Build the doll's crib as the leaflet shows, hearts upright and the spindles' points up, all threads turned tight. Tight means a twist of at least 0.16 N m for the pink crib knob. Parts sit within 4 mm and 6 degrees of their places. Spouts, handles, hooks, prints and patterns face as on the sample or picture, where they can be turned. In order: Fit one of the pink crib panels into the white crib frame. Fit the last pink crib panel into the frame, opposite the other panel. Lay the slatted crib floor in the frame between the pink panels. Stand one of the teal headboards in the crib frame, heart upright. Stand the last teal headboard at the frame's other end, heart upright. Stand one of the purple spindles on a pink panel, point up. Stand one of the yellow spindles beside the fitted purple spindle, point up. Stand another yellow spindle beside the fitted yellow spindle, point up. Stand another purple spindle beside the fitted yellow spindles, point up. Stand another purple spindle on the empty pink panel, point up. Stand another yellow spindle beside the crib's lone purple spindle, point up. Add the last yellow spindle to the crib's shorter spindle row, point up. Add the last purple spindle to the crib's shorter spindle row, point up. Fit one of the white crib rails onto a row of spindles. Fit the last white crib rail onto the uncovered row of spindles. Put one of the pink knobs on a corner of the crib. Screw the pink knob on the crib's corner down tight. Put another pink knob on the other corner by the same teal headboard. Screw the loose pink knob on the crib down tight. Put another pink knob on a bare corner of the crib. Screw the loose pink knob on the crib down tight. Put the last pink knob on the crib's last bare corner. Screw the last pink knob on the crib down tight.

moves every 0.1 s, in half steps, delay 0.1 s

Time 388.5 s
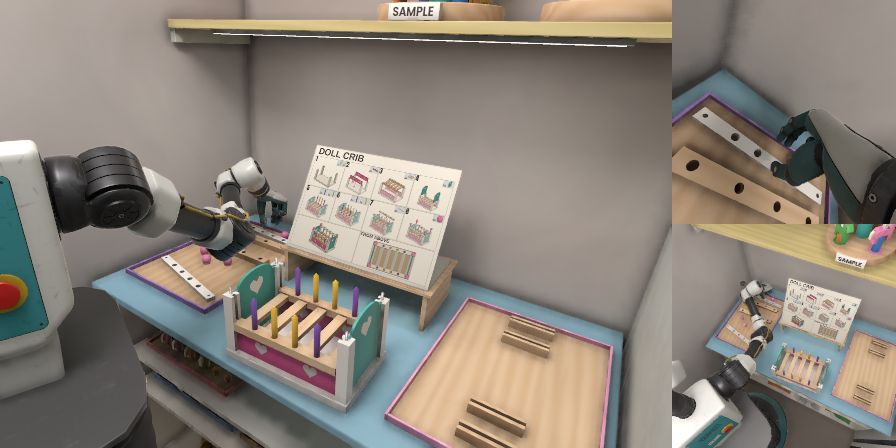C524 R451637564500600500557500582030t515524624i524569625m506569625r490540566l479539560e441602463

R491534487500512500500
R495536491
R498530496
R498518498
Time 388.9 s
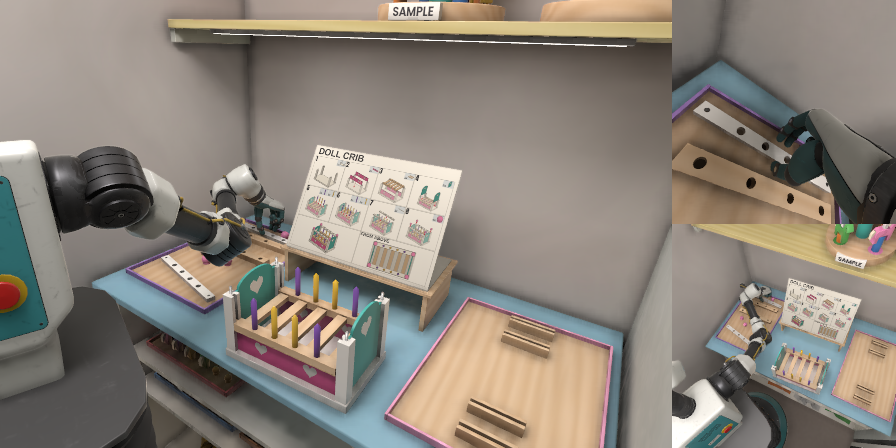C524 R449643563500600500562500579031t515524624i524569625m506569625r490540566l479539560e439604462

hold
hold
Rt500505500i500495500m500495500
hold
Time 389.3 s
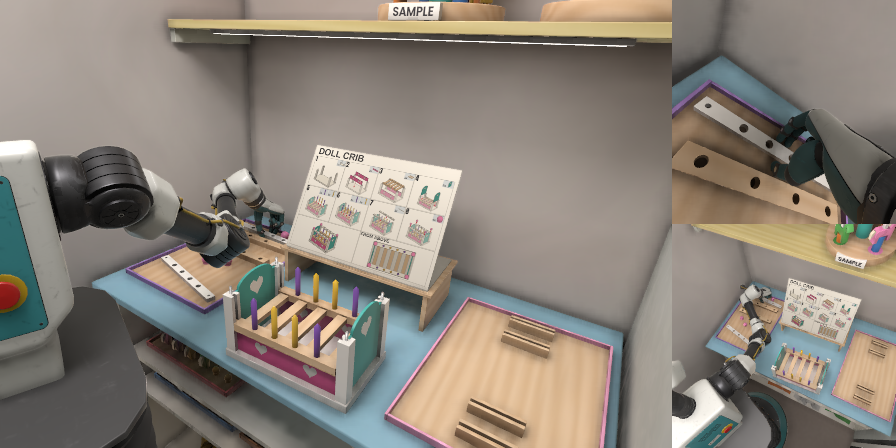C524 R449645563500600500562500579029t515524624i524568625m506568625r490540566l479539560e439604462

Rt500505500i500495500
Rt500505500i500495500m500495500
Rt500499500i500495500m500495500
Rt500501500i499499500m501500500
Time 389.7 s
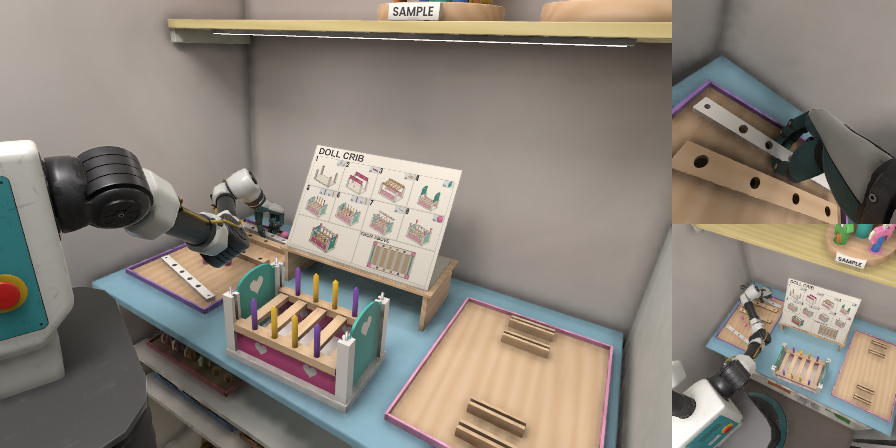C524 R449645563500600500562500579020t515528625i524563626m506563626r490540566l479539560e439604462

Rt501507498i499498499m500499499r500500499l500500499
Rt501514496i499497498m500498498r500500497l500500497
Rt501515496i499495498m499495498
Rt501512497i499494498r500500497
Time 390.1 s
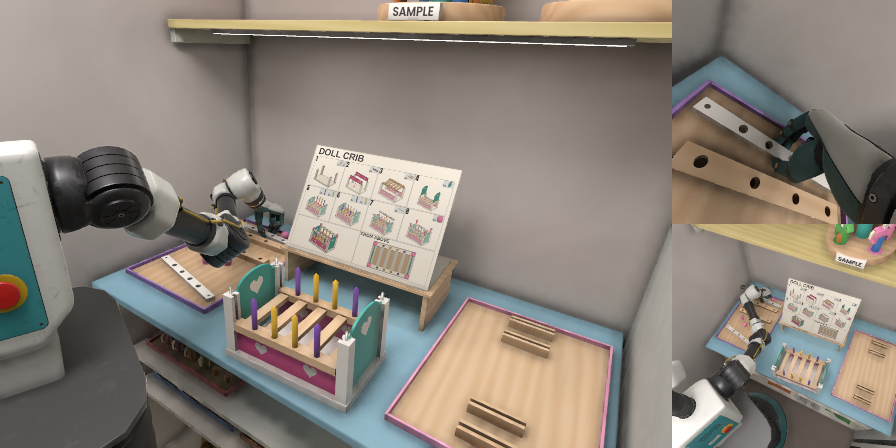C524 R449645563500600500562500579019t515530624i524564625m506564625r490540564l479539558e439604462

Ri499492498m500493497r500500497l501501497
hold
Rt501512497i499493498r500500497
Rm500494498r500500497l500500498
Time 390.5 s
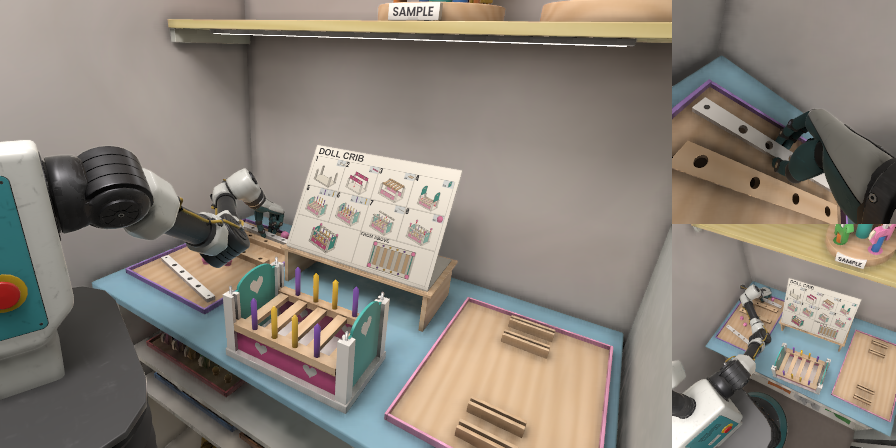C524 R449645563500600500562500579018t515530624i524563625m506563625r490540561l479540555e439604462

hold
Rr500501497l500500498
R500498498
R500482498
R500464498r499501499l500501499
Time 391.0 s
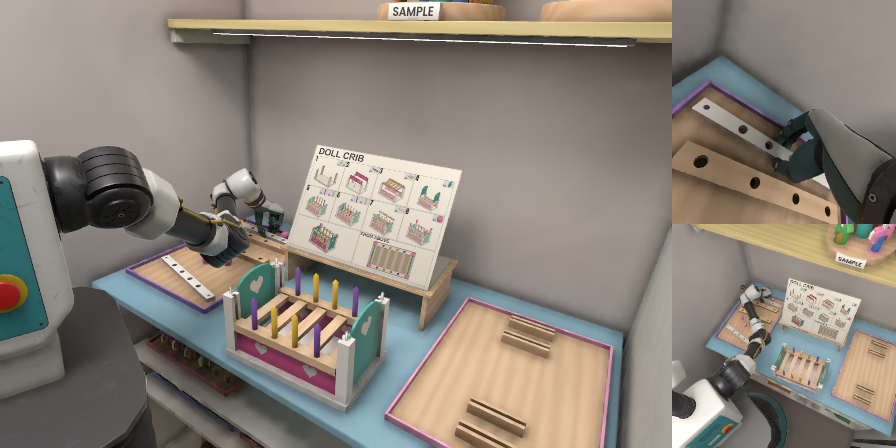C524 R449645563500600500562500579018t515530624i524563625m507563625r490541557l479540552e439604462

R498450498
R498450496
R498466498r500502499l500501499
R500484498
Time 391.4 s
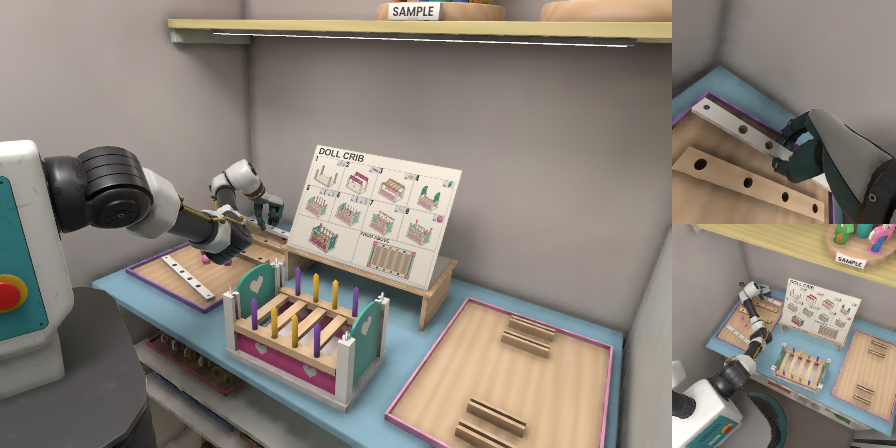C524 R449636562500600500562500579018t515530624i524563625m507563625r490541557l478541552e441602463

hold
hold
R498474498
R498446496502500500500
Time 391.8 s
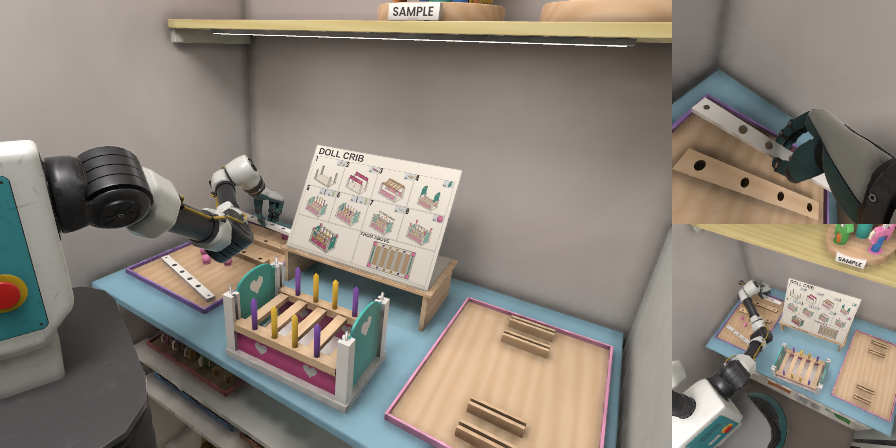C524 R449634562500600500562500579018t515530624i524563625m507563625r490543556l478542551e441602463

R497412492504500498500
R494400485504500498500
R491390477506498499500
R487388470508496497500
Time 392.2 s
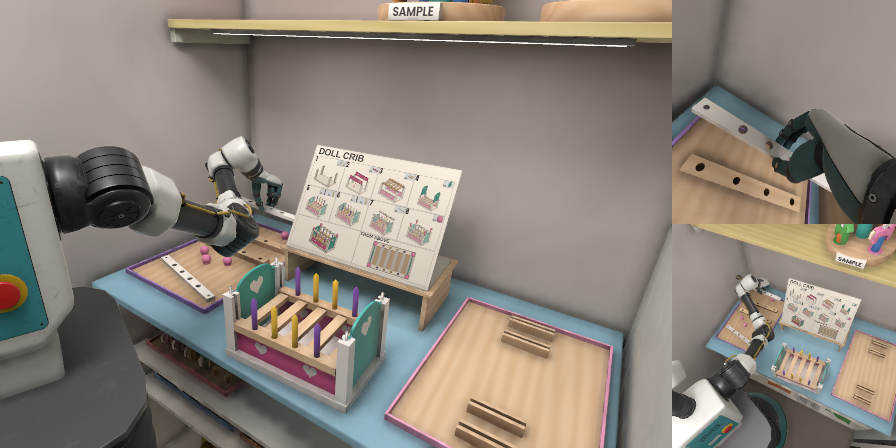C524 R448615560501600503562497579018t515530624i524563625m507563625r490543556l478542551e446597465

R484392462510496497500
R479396455513496495500
R476400447515496496500
R471406440517494496500
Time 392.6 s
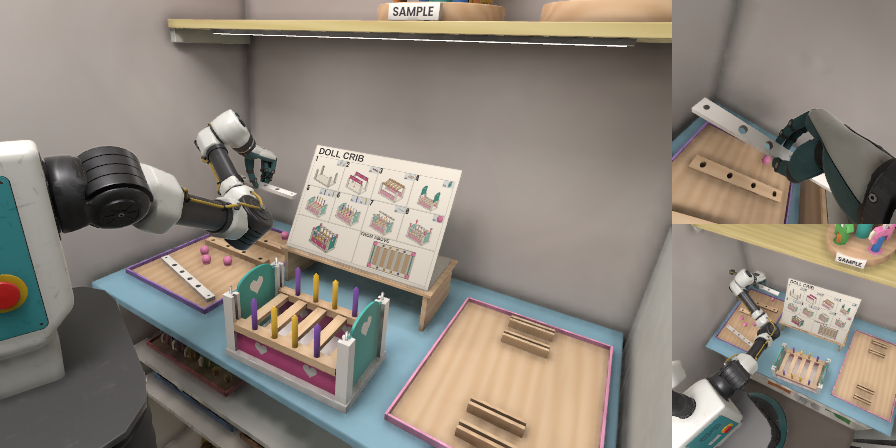C524 R445594553504599512559488580018t515530624i524563625m507563625r490543556l478542551e455592463

R467410438517492496500
R463418435515490496500
R462440447508490499500
R466464462504490500500
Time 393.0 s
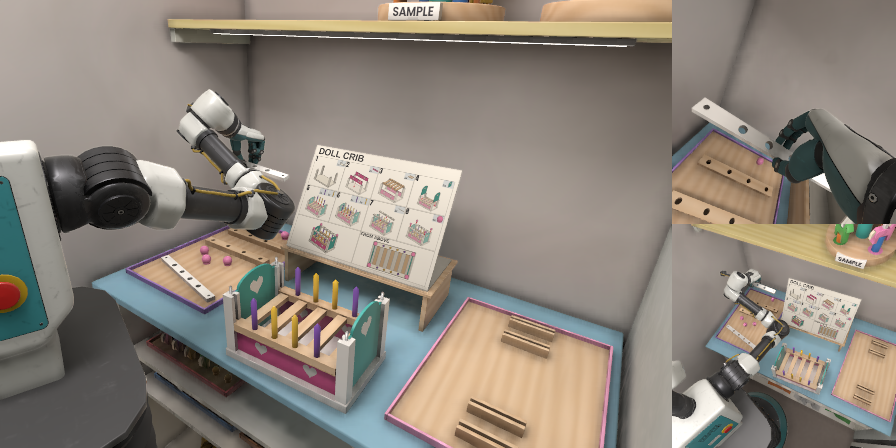C524 R438579542506597522554479581018t515530624i524563625m507563625r490543556l478542551e467583460

R476486481
hold
hold
hold
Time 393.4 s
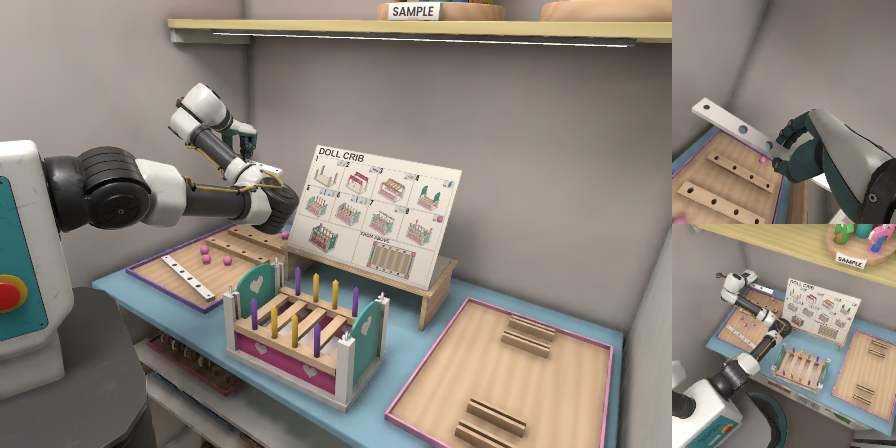C524 R435577539504597522552479583018t515530624i524563625m507563625r490543556l478542551e467582460

hold
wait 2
R496500500
hold
Ri500495499m499494498
